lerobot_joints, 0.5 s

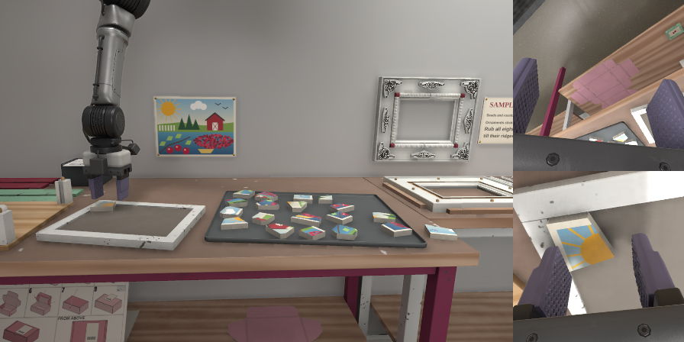R joints 33 69 -106 86 54 -23 6, 218 -515 55, 0 0 -100, -63 78 0, 54. L joints 48 -2 -61 69 40 -96 56, 525 -65 276, 0 0 -100, 0 -100 0, 94. Torso joints 678. Base. Camera 530 309 292, -68 -70 -21, -71 70 1
{"right_j1.pos": 33.0, "right_j2.pos": 68.8, "right_j3.pos": -105.5, "right_j4.pos": 85.5, "right_j5.pos": 53.5, "right_j6.pos": -23.2, "right_j7.pos": 5.5, "right_grip.pos": 57, "left_j1.pos": 47.9, "left_j2.pos": -1.6, "left_j3.pos": -61.1, "left_j4.pos": 68.9, "left_j5.pos": 40.1, "left_j6.pos": -96.2, "left_j7.pos": 56.3, "left_grip.pos": 100, "t1.pos": 678.4, "forward.pos": 0.0, "left.pos": 0.0, "turn_left.pos": 0.0}

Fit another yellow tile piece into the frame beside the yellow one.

{"right_j1.pos": 19.5, "right_j2.pos": 70.3, "right_j3.pos": -101.0, "right_j4.pos": 101.2, "right_j5.pos": 17.6, "right_j6.pos": -31.3, "right_j7.pos": 17.7, "right_grip.pos": 67, "left_j1.pos": 47.9, "left_j2.pos": -1.6, "left_j3.pos": -61.1, "left_j4.pos": 68.9, "left_j5.pos": 40.1, "left_j6.pos": -96.3, "left_j7.pos": 56.3, "left_grip.pos": 100, "t1.pos": 678.4, "forward.pos": 0.0, "left.pos": 0.0, "turn_left.pos": 0.0}
